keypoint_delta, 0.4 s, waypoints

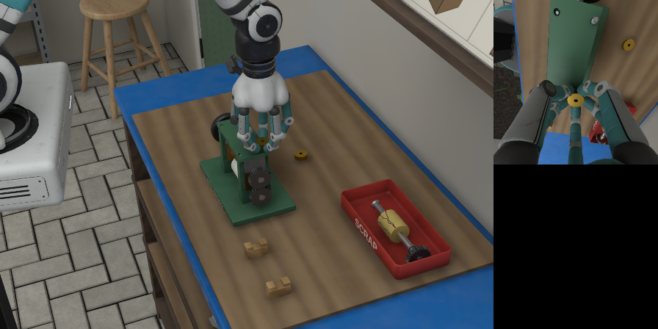R -19 834 1242, -1 100 0, 92 1 -38, 22, tips 0 -19 146, 18 -7 146, 11 16 147, -11 15 146, -18 -6 146. Base. Camera 986, -3 58 81, 100 6 0

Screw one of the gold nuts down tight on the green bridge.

R500499500532500511472500491t500513493i484508490m489483489r509485490l517507490 B500500500
